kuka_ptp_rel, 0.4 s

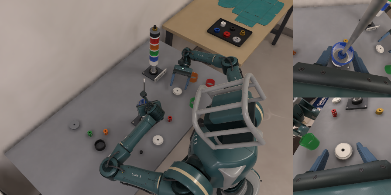R joints 81 56 -104 53 -32 96 -120, 460 -351 43, -28 77 -57, 94 34 0, 80. L joints 73 22 -72 119 -140 84 60, 470 -38 168, 64 -37 -67, -49 -87 0, 55. Torso joints 265. Base. Camera -38 552 1239, 39 -47 -79, -77 -64 0

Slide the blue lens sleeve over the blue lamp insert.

R: PTP_REL {A1 -0.92, A2 -0.09, A3 0.07, A4 0.81, A5 0.01, A6 -1.30, A7 -0.16}
L: PTP_REL {A1 -0.45, A2 -0.12, A3 -0.45, A4 -0.17, A5 -0.67, A6 -0.34, A7 0.14}
L: GRIP(47.6)
